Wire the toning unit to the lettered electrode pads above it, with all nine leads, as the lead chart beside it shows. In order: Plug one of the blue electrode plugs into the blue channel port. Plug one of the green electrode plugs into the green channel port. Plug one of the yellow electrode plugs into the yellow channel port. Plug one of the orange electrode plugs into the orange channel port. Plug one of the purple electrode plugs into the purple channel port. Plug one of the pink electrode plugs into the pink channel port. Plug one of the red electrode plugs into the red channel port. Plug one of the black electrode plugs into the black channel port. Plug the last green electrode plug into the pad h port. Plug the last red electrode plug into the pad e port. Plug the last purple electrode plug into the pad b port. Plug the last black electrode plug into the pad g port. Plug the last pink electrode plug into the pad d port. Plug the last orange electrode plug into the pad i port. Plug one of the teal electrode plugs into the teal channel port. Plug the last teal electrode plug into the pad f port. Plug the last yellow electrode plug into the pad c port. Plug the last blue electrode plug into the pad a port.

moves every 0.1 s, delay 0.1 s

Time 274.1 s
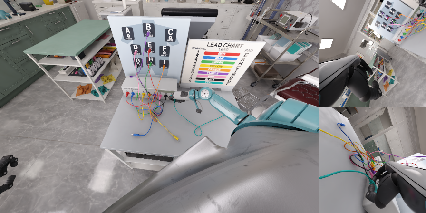C552 R522637369475588540406468513001t518536605i519558607m506545562e597593288 L378605263476584549498550413013t518473607i517433608m507457574e432607173 E467552

R490515508500497502500
R497505503500499501500
Rt503516491i504483489
Rt502512494i502487492
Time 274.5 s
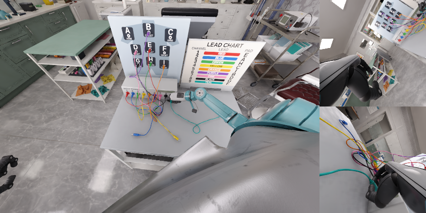C552 R519642372471588539407465509001t518536605i519558608m506545562e590597293 L378605263476584549498550413013t518473607i517433608m507457574e432607173 E467552

Rt502508497i502490495m500501499
R501501503i501491495
R501501505
R501501505m500500501
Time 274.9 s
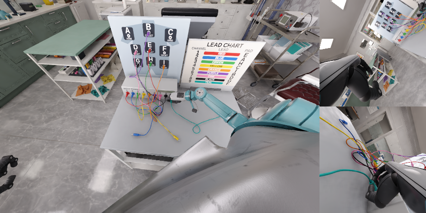C552 R519642373471588539407466509002t518535606i519558608m506546562e590597293 L378605263476584549498550413013t518473607i517433608m507457574e432607173 E467552

R500500505
R500500505
R500500504
R500500503
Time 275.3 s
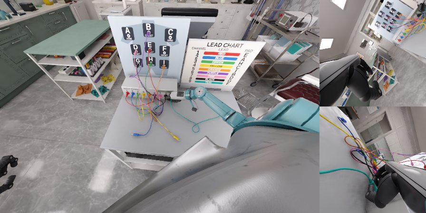C552 R519642375471588539407465509002t518535606i519558608m506546563e588597295 L378605263476584549498550413013t518473607i517433608m507457574e432607173 E467552

R499500502
R499501502i501490494
R498501503t501511495i502488493
Rt501513493i503487491
